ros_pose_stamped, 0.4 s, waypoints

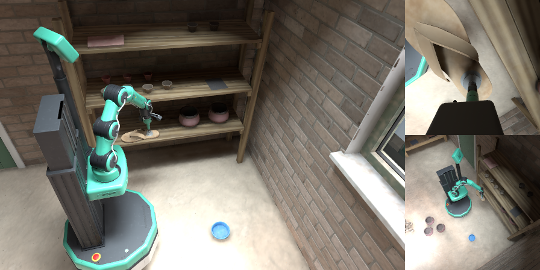R 312 377 594, 6 11 -99, 48 87 13, 0. Camera 227 -1022 1847, 23 71 -67, 96 -26 5
pose: {position: {x: 0.3115, y: 0.3767, z: 0.5942}, orientation: {x: 0.250, y: 0.966, z: 0.063, w: 0.017}}
gripper: {position: 0.0000}

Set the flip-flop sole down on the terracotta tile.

pose: {position: {x: 0.3109, y: 0.3767, z: 0.6886}, orientation: {x: 0.250, y: 0.966, z: 0.065, w: 0.017}}
